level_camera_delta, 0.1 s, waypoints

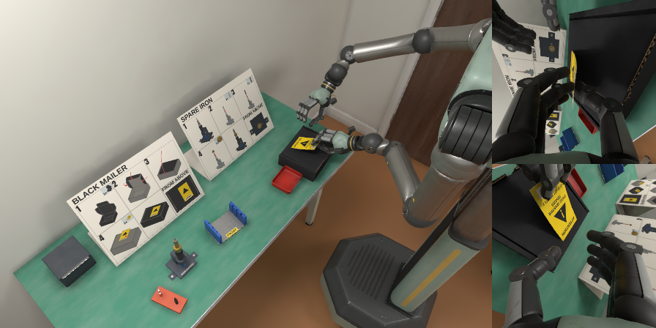R 261 1092 1119, -52 65 -55, -75 -66 -7, 40, tips 0 -30 145, 23 27 146, 0 28 146, -23 28 146. L 298 1115 1008, -71 52 48, 43 85 -29, 0, tips 0 8 145, 23 -15 147, 0 -6 145, -23 -14 147. Base. Camera 1232, 0 78 63, 100 0 0

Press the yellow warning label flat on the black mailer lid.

R474517451504497496501t500500500i500501500m500500500r500500500 L504520496492500488500t500494497i500500500m500507498r500500500 B500500500
